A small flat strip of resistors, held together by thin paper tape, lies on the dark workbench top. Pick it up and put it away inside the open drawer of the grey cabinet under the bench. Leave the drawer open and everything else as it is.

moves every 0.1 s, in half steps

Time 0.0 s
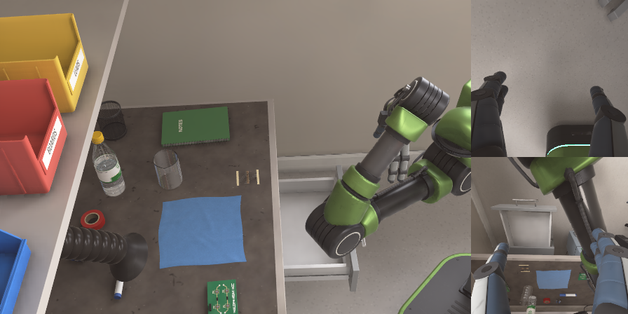C546 R573746485488599499512500401126t500425646i512574647m488574647e538758442 L584900302493600494436500577126t500575645i512426647m488426647e652826357

R501500502 L501498502
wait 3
R503498501
hold
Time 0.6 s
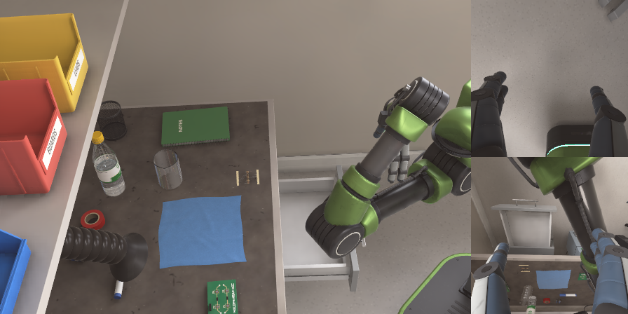C546 R573746485488599499512500401126t500425646i512574647m488574647e538758441 L584900302493600494436500577126t500575645i512426647m488426647e652826357

hold
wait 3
R501496502 L501496502
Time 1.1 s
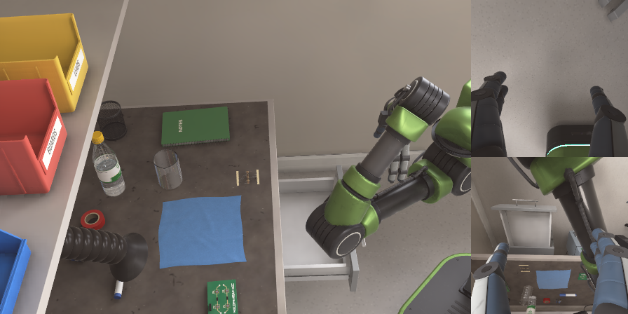C546 R573746485488599499512500401126t500425646i512574647m488574647e538758441 L584900302493600494436500577126t500575645i512426647m488426647e652826357

R501490502e500496500 L501488502e498488497
R501480502e502486499 L501478502e498476497
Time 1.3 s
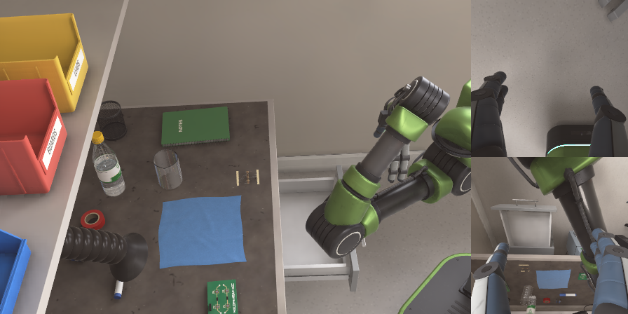C546 R573745485488599499512500401126t500425646i512574647m488574647e538758441 L584899302493600494436500577126t500575645i512426647m488426647e652826358

R501468502e501474497 L500466500e498462497
R503458501e501464497 L502456499e498454497
